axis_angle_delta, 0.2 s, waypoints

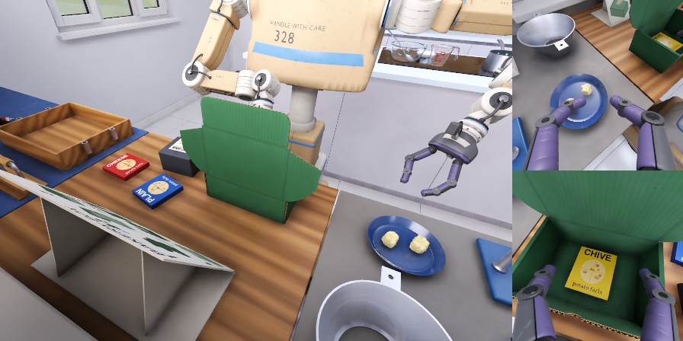R 388 -21 900, 65 15 -74, 23 -97 -1, 126, tips 0 -73 146, 0 72 146. L 343 389 942, 59 -41 -70, -57 -82 0, 36, tips 0 27 146, 0 -25 146. Base. Camera 912 230 1319, -72 -33 -61, -43 90 2

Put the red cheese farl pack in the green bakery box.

right position: 0.6 -3.6 2.0; rotation: 0.13 -0.77 0.63 4.3; thumb: 0.0 -0.2 0.0; index: 0.0 0.1 0.0
left position: 0.0 0.0 0.0; rotation: 0.89 0.44 0.16 0.1; gripper: 3.6; thumb: 0.0 0.0 -0.1; index: 0.0 0.0 0.0
base: 0.0 0.0 0.0
